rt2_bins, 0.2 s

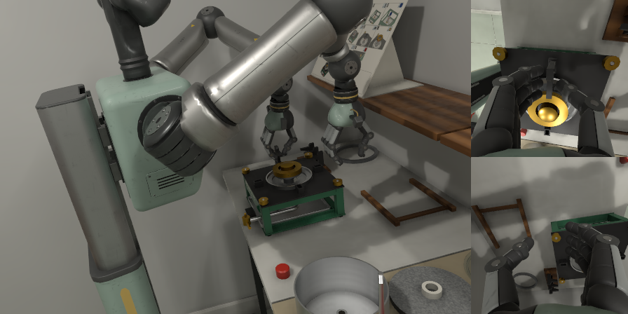R 522 -114 1022, 0 0 -100, -96 27 1, 51, tips 0 -35 145, 23 33 146, 0 34 147, -23 33 147. L 446 148 970, -8 14 -99, 98 -20 -10, 20, tips 0 20 145, 23 -18 147, 0 -18 147, -23 -18 147. Base. Camera -45 -879 1448, 29 88 -38, 91 -38 -17

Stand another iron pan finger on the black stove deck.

0 128 128 128 128 128 128 151 128 128 128 128 128 128 128 128 128 128 128 128 129 128 134 128 128 128 215 128 128 128 128 128 128 128 128 128 128 128 128 128 128 128
